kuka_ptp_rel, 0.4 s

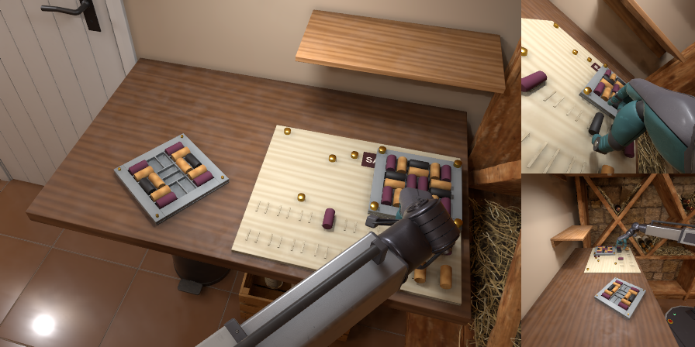R joints 53 92 222 30 -59 -46, 605 -581 922, 12 -2 -99, 96 -26 12, 39, tips 15 8 122, 15 87 123, 6 36 87, -9 32 78, -18 32 70. Torso joints 584. Base. Camera 42 -300 1725, 66 1 -75, 1 -100 0

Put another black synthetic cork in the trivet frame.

PTP_REL {A1 0.30, A2 -0.23, A3 2.7, A4 0.40, A5 0.04, A6 -0.71}
GRIP(38.7)
